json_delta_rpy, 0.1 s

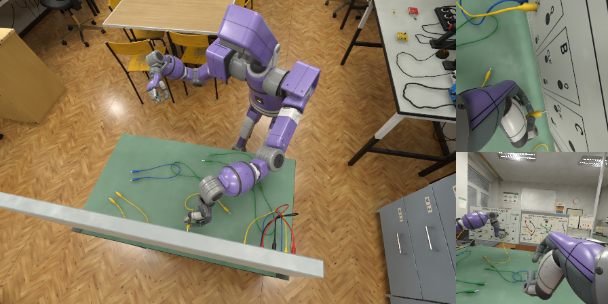R 375 -343 232, 22 62 -75, 88 20 42, 10, tips 18 30 106, 18 65 108, 6 44 74, -10 40 66. L 745 120 166, 74 -50 -45, 23 -44 87, 0, tips 16 -35 107, 19 -56 109, 7 -45 63, -10 -43 56. Base. Camera 765 370 1018, -37 -32 -87, -59 81 -4

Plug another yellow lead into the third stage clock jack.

{"left": {"position": {"x": 2.2, "y": 0.8, "z": 0.3}}}
